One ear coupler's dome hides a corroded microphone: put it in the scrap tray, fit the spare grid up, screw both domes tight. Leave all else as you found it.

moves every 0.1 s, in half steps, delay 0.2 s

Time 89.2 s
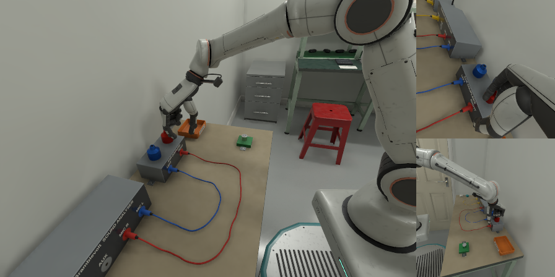C536 R468600404500600500407500463029t521529677i523596677m509562605r486557594l470556584e573508358

R490500528i497509501
R483500525i498511501
R477502515i498512501
R472502506i498513501
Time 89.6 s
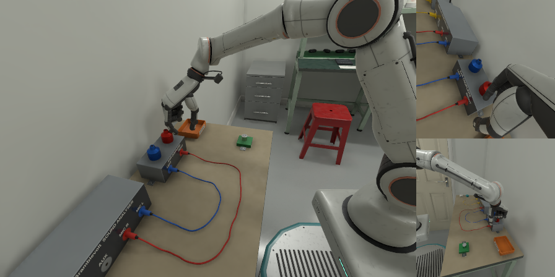C536 R468600410500600500407500463029t521529677i522597677m509562605r486557594l470556584e571511361

R470502498i499513501
R470502489i499514501
R473500483i500511501
R477500479i501506501
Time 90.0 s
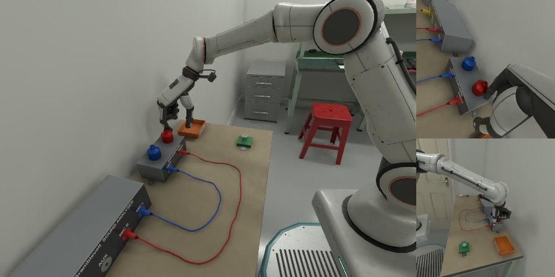C536 R462600413500600500407500464033t521529677i520605678m509562605r486557594l470556584e566515365

R482498477i502501501
R488496476i501498500
R493496474i501494500
R499498472i500493499
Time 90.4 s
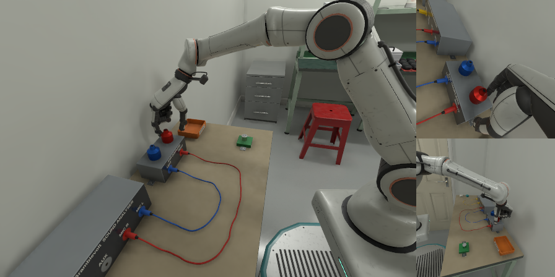C536 R457600410501600500407501463038t521529677i520614679m509562605r486557594l470556584e564516364

R505498473i500493499
R511496474i501494499
R519498476i501494500
R524498481i501493500
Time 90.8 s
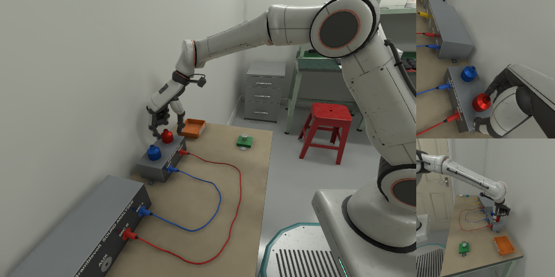C536 R456600404500600500407500464036t521529677i520609678m509562605r486557594l470556584e565514361

R527498487i501492499
R530498495i501491499
R530498502i501491499
R528498510i500491499
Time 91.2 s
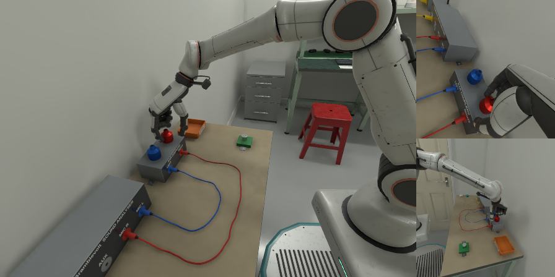C536 R460600400500600500407500463035t521529677i521609679m509562605r486557594l470556584e569510358

R529498517i500491499
R526498523i499493499
R521496529
R513498532i498500500
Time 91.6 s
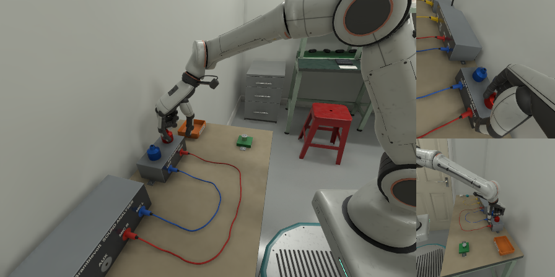C536 R466600400500600500407500463032t521529677i523602678m509562605r486557594l470556584e572508357

R506498532i498503500
R499500533i497507500
R490500528i497509501
R483500525i497511501
